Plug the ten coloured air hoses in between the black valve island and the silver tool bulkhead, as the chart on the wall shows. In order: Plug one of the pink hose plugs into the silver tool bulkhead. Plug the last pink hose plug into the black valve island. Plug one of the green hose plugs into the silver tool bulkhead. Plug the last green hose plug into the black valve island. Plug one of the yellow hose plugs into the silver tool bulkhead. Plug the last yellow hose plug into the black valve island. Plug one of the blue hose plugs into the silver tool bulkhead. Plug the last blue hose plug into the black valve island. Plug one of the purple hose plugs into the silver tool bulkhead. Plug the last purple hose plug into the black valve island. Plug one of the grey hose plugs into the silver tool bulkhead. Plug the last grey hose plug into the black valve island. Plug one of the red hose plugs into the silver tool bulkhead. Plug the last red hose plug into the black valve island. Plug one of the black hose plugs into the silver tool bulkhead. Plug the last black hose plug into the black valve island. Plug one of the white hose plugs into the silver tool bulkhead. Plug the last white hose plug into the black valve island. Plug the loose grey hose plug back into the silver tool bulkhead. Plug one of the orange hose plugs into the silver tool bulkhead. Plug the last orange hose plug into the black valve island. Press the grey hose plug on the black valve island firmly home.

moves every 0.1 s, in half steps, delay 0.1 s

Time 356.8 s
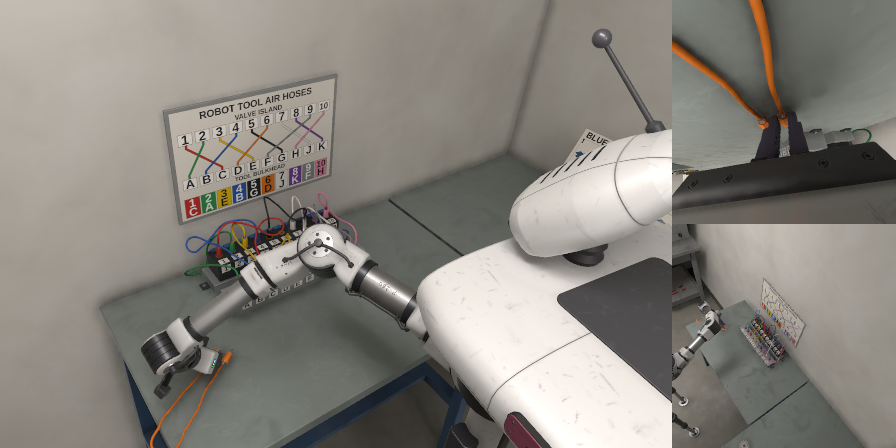C537 R441754453524577559407501537012e502667449

R509418512477532511500
R517426525473544518500
R526444539471550522500
R533460548471552524500
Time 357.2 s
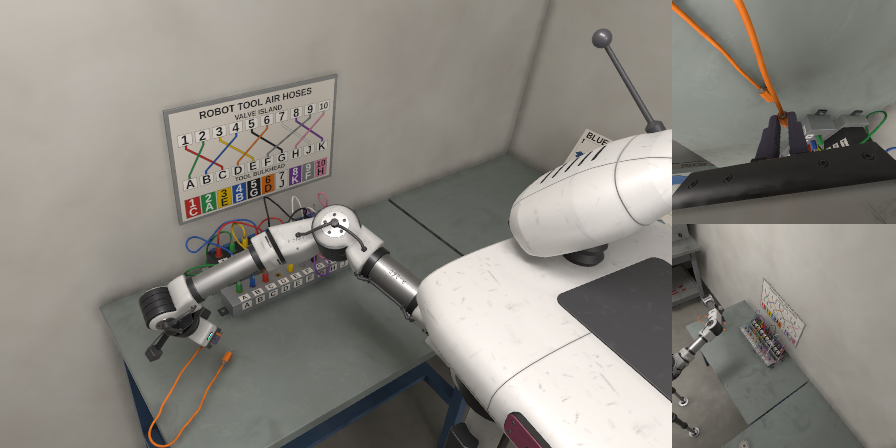C537 R442739456528587542417500556012e509660455

R537468554472552528500
R541472554476552531500
R543472552478554533500
R547472545482552533500
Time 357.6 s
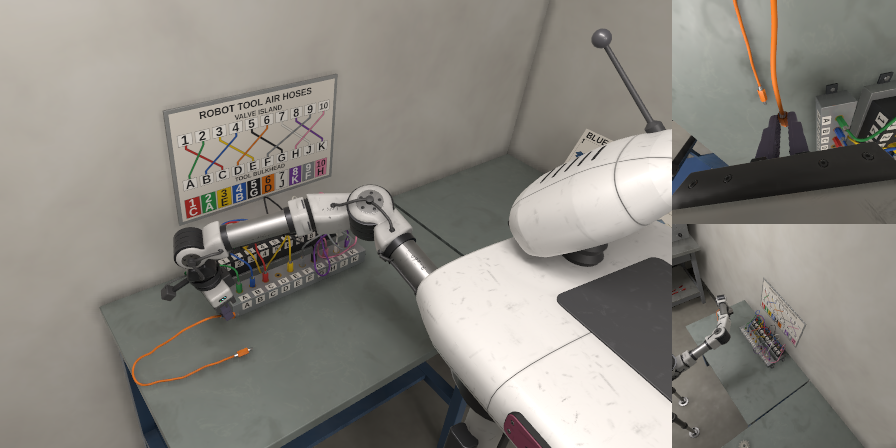C537 R450732466520597513444500583012e527657468

R548474541484552535500
R552474539488552537500e626490537
R552474539492552539500e634506532
R552474537496552538500
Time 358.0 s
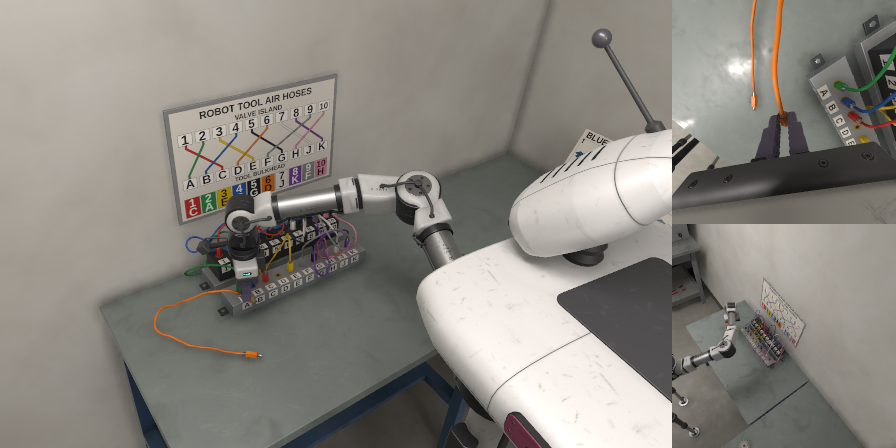C537 R460726476497600498479501598012e551654478

R550474539500552538500
R545474546504552538500e618502499
R539474554506552538500e608516496
R532474566510554537500e590512491
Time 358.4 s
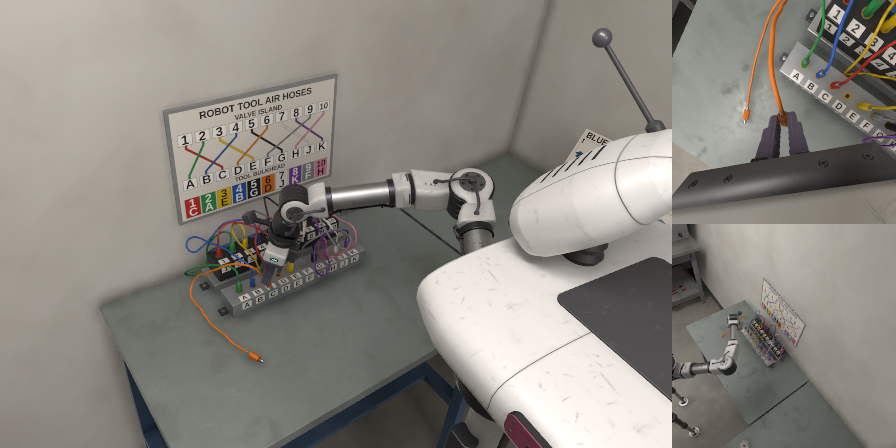C537 R470720484469595505517501599012e578654480

R526474575516554535500
R520476579520552535500
R515484579522552533500
R504508576522550527500
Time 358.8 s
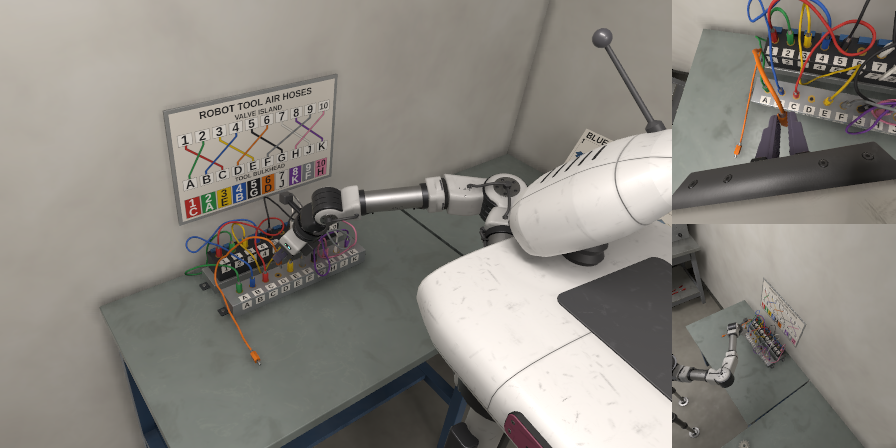C537 R475715500452583529553501585012e593654478

R492532569521548523500
R485554551519538517500
R484566533515526513500
R489568519510514507500
